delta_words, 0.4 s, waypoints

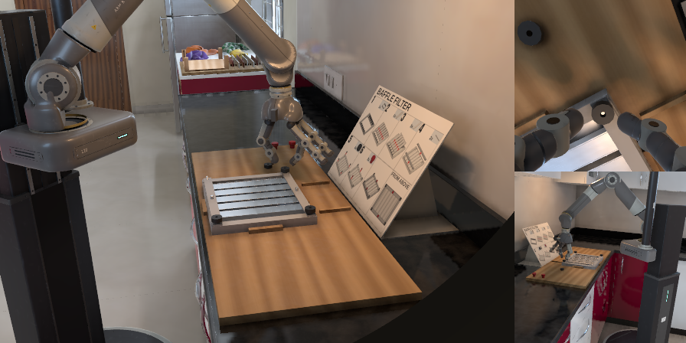R 61 497 1407, 3 100 -1, 93 -4 -38, 32, tips 0 -29 176, 30 125 157, 0 27 178, -30 123 159. Base. Camera 586, -1 36 93, 100 3 0

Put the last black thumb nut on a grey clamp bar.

R left 26 up 23 away 64 ccw 32 open 3t500498500i500500500m500500500r500502498
